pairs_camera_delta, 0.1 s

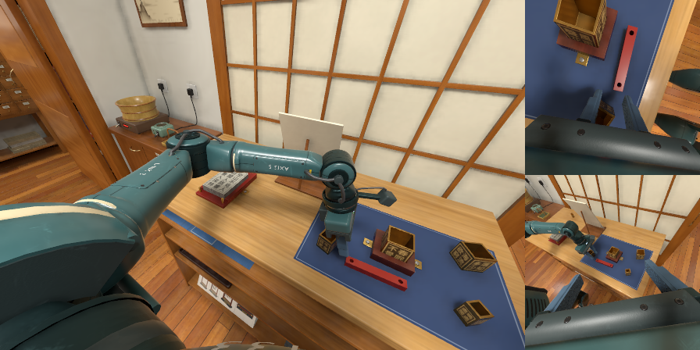R 353 57 36, -3 4 100, 99 -11 4, 110. L 200 165 468, 27 85 45, -47 53 -71, 38. Base. Head 32 36. Camera 465, 0 -81 -59

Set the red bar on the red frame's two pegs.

R: position x=+1 y=+0 z=+0 | L: position x=+3 y=+19 z=-1 rotation rx=-0.5 ry=+0.1 rz=+0.7 | base forward=+0 left=+0 turn_left=+0.0
